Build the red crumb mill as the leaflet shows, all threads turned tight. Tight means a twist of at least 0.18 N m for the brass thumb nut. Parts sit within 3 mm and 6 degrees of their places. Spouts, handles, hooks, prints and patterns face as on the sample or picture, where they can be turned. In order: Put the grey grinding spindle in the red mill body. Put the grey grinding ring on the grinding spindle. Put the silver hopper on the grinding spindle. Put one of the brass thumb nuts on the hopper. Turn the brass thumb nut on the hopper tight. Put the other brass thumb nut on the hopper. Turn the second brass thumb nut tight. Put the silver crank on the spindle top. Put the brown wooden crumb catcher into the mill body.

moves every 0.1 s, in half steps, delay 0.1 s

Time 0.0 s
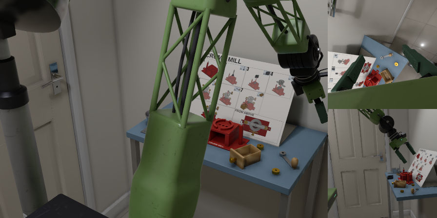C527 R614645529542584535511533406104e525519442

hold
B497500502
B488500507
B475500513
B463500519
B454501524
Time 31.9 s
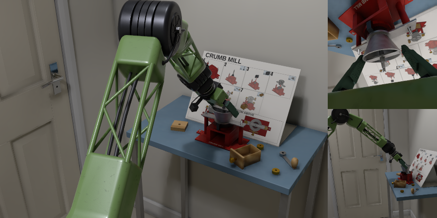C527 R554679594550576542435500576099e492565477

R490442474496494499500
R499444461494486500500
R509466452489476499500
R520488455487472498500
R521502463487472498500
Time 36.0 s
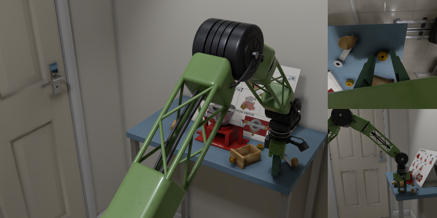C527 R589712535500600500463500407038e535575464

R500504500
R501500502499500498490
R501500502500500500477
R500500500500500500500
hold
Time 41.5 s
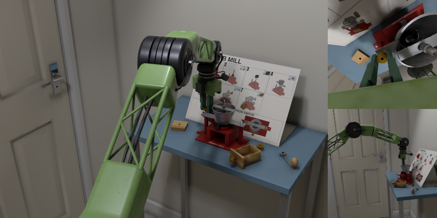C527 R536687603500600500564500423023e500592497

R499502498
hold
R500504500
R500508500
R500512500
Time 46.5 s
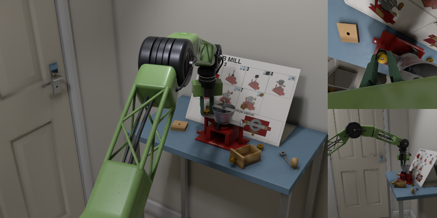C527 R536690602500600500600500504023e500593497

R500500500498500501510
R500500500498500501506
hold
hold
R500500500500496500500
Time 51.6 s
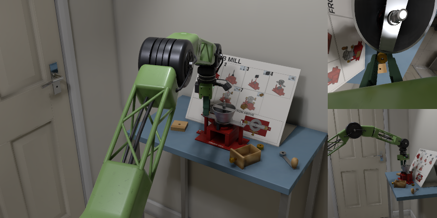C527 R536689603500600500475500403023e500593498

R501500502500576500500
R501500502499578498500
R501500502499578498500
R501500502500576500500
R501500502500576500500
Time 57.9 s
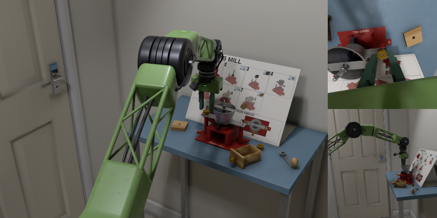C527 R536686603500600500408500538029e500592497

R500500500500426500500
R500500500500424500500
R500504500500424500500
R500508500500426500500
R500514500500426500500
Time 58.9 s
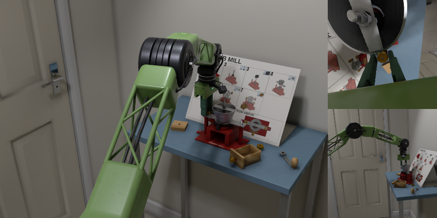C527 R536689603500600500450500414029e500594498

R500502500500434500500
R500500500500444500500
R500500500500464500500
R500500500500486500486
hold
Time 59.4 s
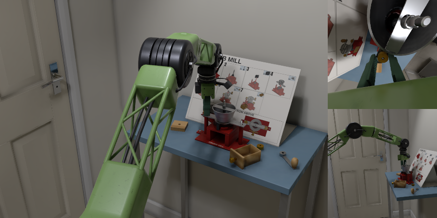C527 R536689603500600500503500400029e500594498

hold
hold
hold
hold
R501498502502524499500
R501498502502548499500
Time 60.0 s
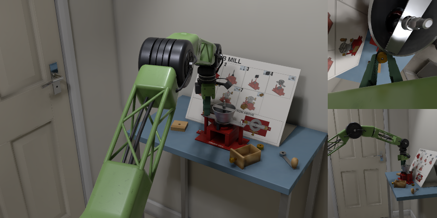C527 R536690602500600499504499400023e500594498

R501498502500562500500
R501498502500572500500
R501498502499576498500
R501498502499576498500
R501498502500576500500
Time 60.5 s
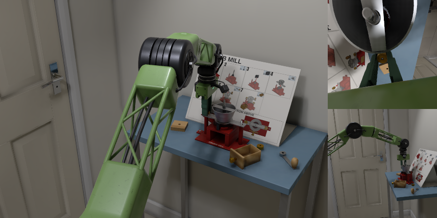C527 R536690602500600499449500414023e500594498

R501498502500578500500
R501498502500578500500
R501498502499576498500
R501498502499576498500
R499498502502576499500
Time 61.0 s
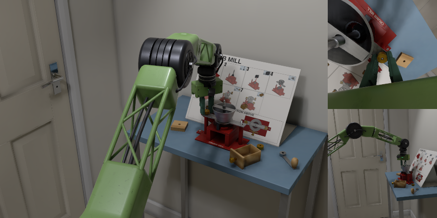C527 R536690602500600499405500469023e500594498

R501498502502576499500
R501498502500576500500
R501498502499578498500
R501498502499578498500
R499498502500576500500
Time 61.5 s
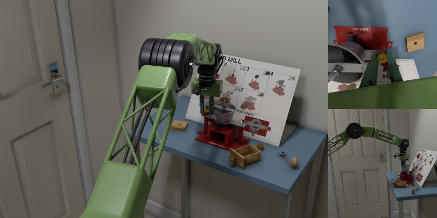C527 R536690602500600499408500540023e500594498

R501498502502576499500
R501498502499576498500
R501498502499576498500
R499498502499576498500
R499498502500576500500
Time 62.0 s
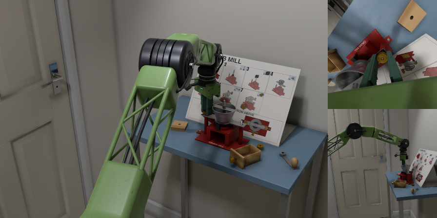C527 R536690602499600499457501590023e501594498

R499498502502574499500
R501498502499574498500
R499498502499576498500
R499498502500576500500
R499498502500576500500
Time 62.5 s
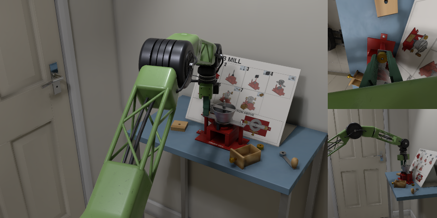C527 R536690602499600499527501596023e501594498

R499498502502576499500
R499498502502576499500
R499498502500576500500
R499498502500576500500
R499498502499574498500
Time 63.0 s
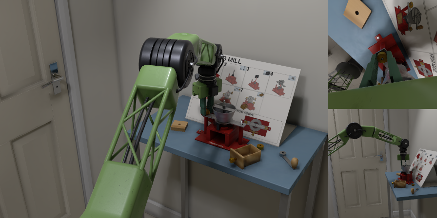C527 R536690602499600499584501554023e501594498

R499498502499566498500
R499498502500554500500
R499498502502530499500
R499498502502510499500
hold
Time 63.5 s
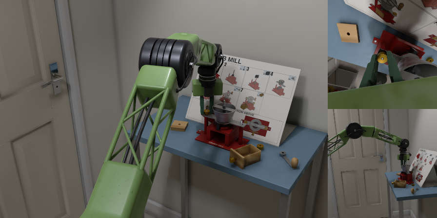C527 R536690602499600499600501504023e501594498

hold
R500500500500500500500
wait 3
R500500500500500500510
R500500500500500500506
hold
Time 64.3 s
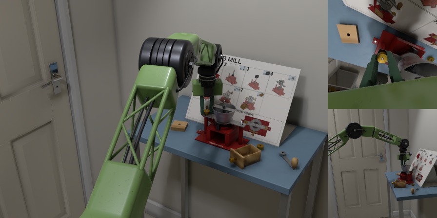C527 R536690602499600499600501503026e501594498

hold
R500494500
R501480502
R499472502502490499500
R499482502502470499500
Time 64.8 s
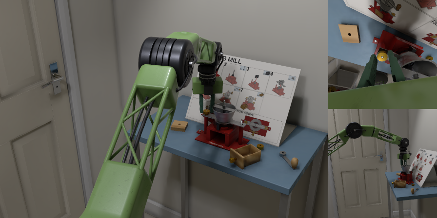C527 R536687603499600500600501504029e501593498

R500496500499452498500
R502502499499436498500
R500500500500428500500
R500498500501426502500
R501502502500424500500
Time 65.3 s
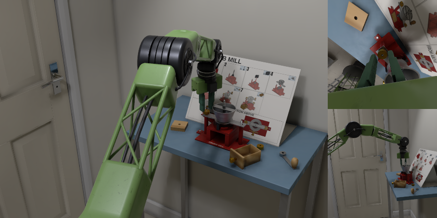C527 R536685603500600500583500555029e500592497

R500500500500424500500
R498500501500426500500
R500500500500426500500
R500500500500426500500
R500500500500426500500
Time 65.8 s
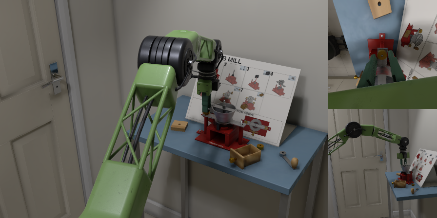C527 R536686603500600500526500597029e500592497

R500500500500424500500
R500500500500424500500
R500500500500426500500
R500500500500426500500
R500500500500424500500
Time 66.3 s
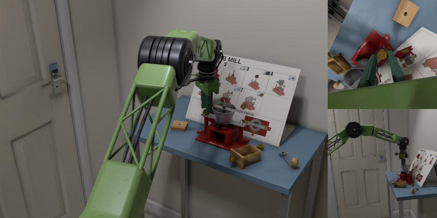C527 R536686603500600500456500590029e500592497

R500500500500424500500
R500500500500426500500
R500500500500426500500
R500500500500426500500
R500500500500426500500
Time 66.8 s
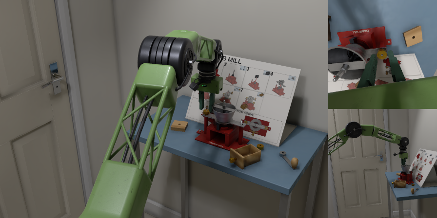C527 R536686603500600500408500539029e500592497

R500500500500424500500
R500500500500424500500
R500500500500426500500
R500504500500426500500
R500510500500424500500
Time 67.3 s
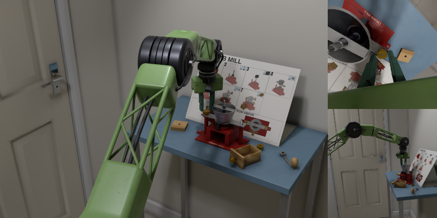C527 R536686603500600500405500469029e500592497

R500518500500424500500
R500518500500426500500
R500512500500426500500
R500504500500426500500
R500500500500426500500
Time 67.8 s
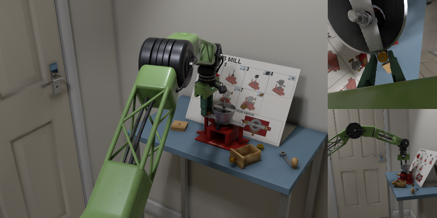C527 R536689603500600500449500414029e500594498

R500500500500428500500
R500500500500436500500
R500500500500454500500
R500500500502476499500
R500500500502494499486
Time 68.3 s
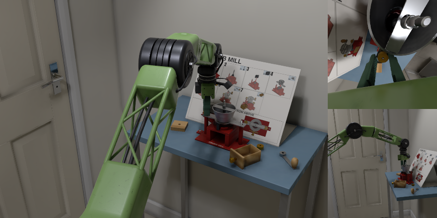C527 R536689603500600500502500400029e500594498

hold
hold
R501500502500500500500
hold
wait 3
R501500502500524500500
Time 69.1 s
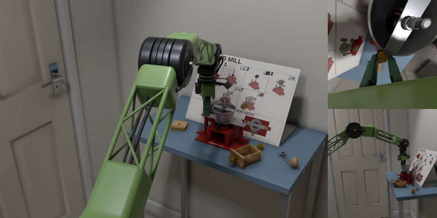C527 R536689603500600500504500400023e500593498

R501500502500548500500
R501500502500562500500
R501500502500572500500
R501500502500576500490
R501500502500578500500
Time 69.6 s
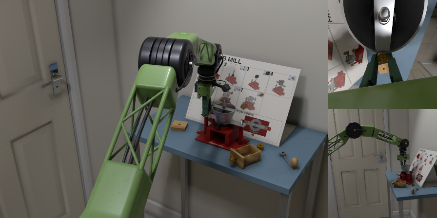C527 R536689603500600500461500408023e500593498

R499500502500578500500
R499500502500578500500
R501500502500578500500
R501500502500578500500
R501500502500578500500
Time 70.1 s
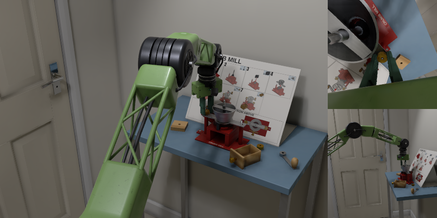C527 R536689603500600500410500457023e500593498

R499500502500576500500
R499500502500576500500
R499500502500578500500
R501500502500578500500
R501500502501578502500
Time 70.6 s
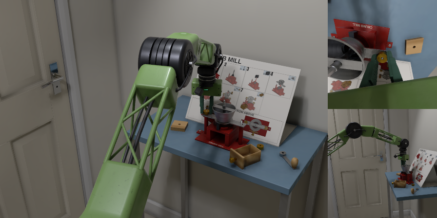C527 R536689603500600500404500528023e500593498

R499500502501578502500
R499500502500578500500
R499500502500578500500
R499500502500578500500
R499500502500576500500
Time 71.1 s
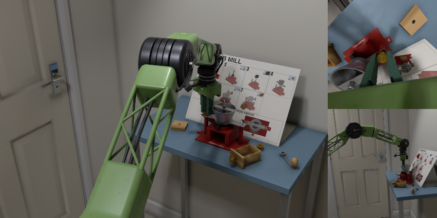C527 R536690603500600500447500585023e500594498

R499500502500576500500
R501500502500578500500
R499500502500578500500
R499500502500578500500
R499500502500578500500
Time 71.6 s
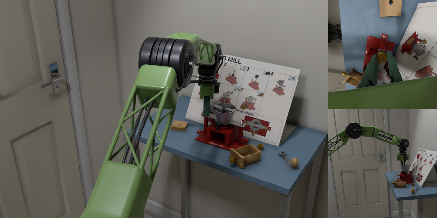C527 R536690603500600500516500599023e500594498

R499500502500578500500
R499500502500576500500
R499500502500562500500
R499500502500548500500
R499500502500544500500
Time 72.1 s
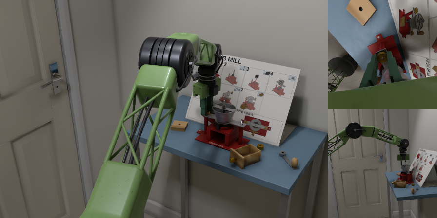C527 R536690602500600500574500567023e500593498

R499500502500544500500
R499500502500544500500
R499500502500542500500
R499500502500530500500
R501500502502516499500
